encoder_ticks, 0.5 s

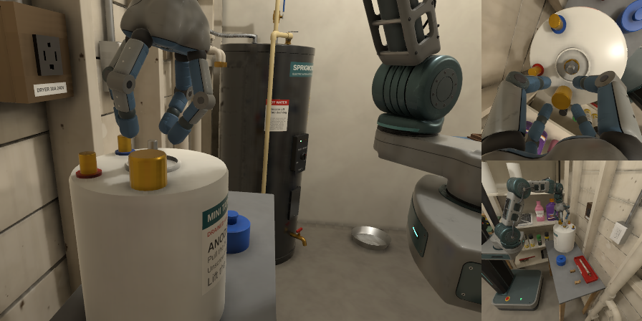R joints 35 -83 23 78 3 66 -137, 525 257 322, 16 15 -98, -99 -3 -17, 58, tips 0 -38 157, 39 0 157, 0 39 157, -38 0 158. Torso joints 581. Camera 262 591 399, 36 -89 -29, -92 -38 4
2448,1102,2314,2936,2079,2797,489,58,0,-38,157,39,0,157,0,39,157,-38,0,158,581

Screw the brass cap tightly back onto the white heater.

2317,1210,2420,2768,2069,3005,500,58,0,-38,157,39,0,157,0,39,157,-38,0,158,583
